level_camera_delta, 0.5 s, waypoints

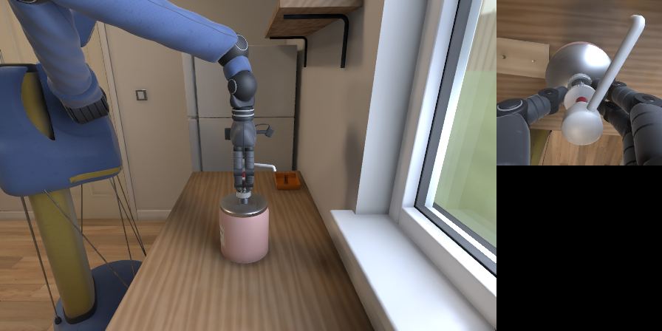R -18 310 733, -1 100 0, 3 0 -100, 31, tips 0 -27 176, 15 26 178, -15 27 178. Base. Camera 548, 0 34 94, 100 1 0

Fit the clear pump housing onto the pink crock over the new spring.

R500508500500537500485t500527489i500478492m500478492
